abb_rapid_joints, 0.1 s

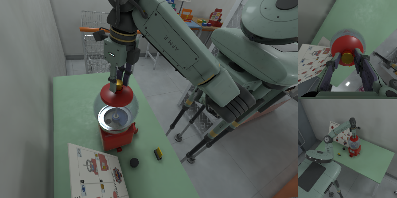R joints -44 124 68 75 60 114 7, 711 -29 1165, 3 -2 -100, -78 -62 -1, 39. Torso joints 607. Base. Camera 813 292 1462, -42 -56 -72, -89 40 21
MoveAbsJ [-43.8,124.0,68.5,74.9,59.7,114.0,6.6], vmax, fine, tool0;
g_MoveTo 39.5;
Set_torso [606.6];
Set_base [0.0,0.0,0.0];

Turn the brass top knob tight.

MoveAbsJ [-43.9,124.4,69.1,74.7,58.9,113.6,-22.8], vmax, fine, tool0;
Set_base [0.0,-0.2,0.0];
